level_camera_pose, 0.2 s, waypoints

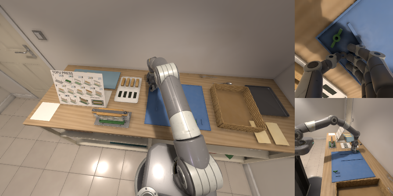R 45 843 723, 0 100 0, 69 0 -72, 13, tips 0 -19 176, 30 17 178, 0 17 178, -30 17 178. Base. Head 10 55. Camera 872, 0 82 58, 100 0 0
R511711431500600500569500428013t500500500i500500500m500500500r500500500 B500500500 E500500

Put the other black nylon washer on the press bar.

R511711431500600500569500428012t500502500i500497500m500497500r500498500
